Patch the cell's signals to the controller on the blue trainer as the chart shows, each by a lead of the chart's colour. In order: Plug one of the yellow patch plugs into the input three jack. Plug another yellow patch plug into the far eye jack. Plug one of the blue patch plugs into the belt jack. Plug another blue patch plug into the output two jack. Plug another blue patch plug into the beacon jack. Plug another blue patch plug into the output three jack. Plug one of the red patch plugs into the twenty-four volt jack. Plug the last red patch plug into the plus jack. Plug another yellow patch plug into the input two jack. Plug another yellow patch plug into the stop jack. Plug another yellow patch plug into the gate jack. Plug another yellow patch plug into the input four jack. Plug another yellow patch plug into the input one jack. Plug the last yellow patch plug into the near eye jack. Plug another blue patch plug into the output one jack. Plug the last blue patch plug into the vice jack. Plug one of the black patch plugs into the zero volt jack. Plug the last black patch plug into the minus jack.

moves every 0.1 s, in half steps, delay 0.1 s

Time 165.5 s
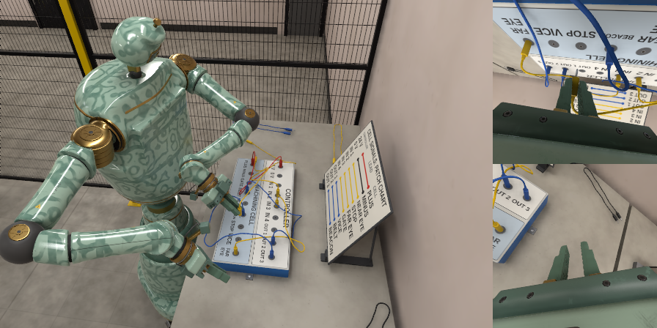C541 R480708374570570490539449423021e373650364 L486723441568567471539501592012e494678514

hold
L500502503
hold
L501502502
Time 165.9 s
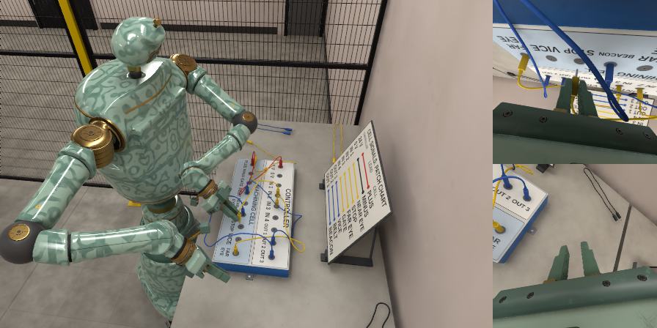C541 R480708374570570490539449423021e373650364 L486728441568567470540501592012e493681515

L504510502
L507520499
L504520499500500497500
L500512500
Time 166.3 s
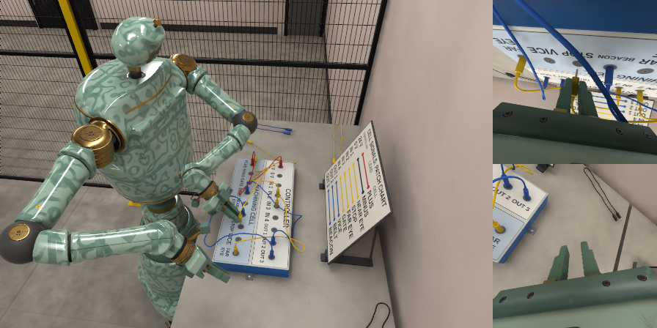C541 R480708374570570490539449423021e373650364 L487731441568567470540501592012e493681515

L498510501500500500500
L501510502
L501510502
L501510502
